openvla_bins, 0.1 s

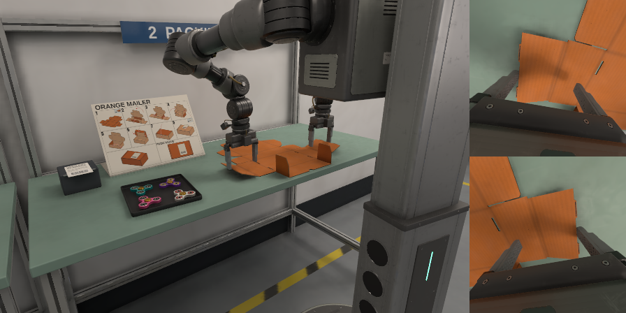R 394 -67 1371, 1 95 31, 83 -18 52, 110. L 29 22 1145, 6 94 34, 83 -23 51, 110. Base. Camera 434, -3 -95 -32

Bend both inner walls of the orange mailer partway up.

126 124 125 128 128 128 255 130 123 127 130 128 127 255 128 128 128
